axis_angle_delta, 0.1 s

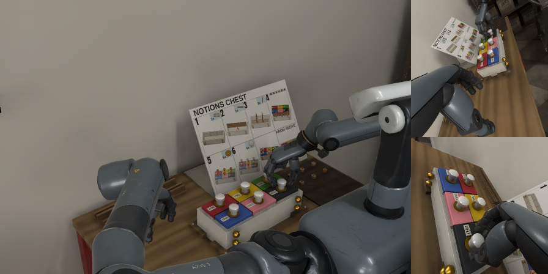R 512 -192 118, 0 -1 -100, 67 75 0, 29, tips 16 24 124, 26 69 124, 6 70 125, -13 41 66. L 438 260 209, 1 0 -100, -52 85 0, 66, tips 17 -6 124, 27 -88 125, 6 -88 125, -13 -40 67. Base. Camera -333 623 936, 73 -47 -50, -54 -84 0

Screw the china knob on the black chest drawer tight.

right position: 0.0 -0.1 0.0; rotation: -0.01 0.00 1.00 16.9; gripper: 2.9; thumb: 0.0 0.0 0.0; index: 0.0 -0.1 0.0; middle: 0.0 0.0 0.0; ring: 0.0 0.0 0.0
left position: 0.0 0.0 0.0; gripper: 6.6; thumb: 0.0 0.0 0.0; index: 0.1 -0.1 0.0; ring: 0.0 0.0 0.0
base: 0.0 0.0 0.0
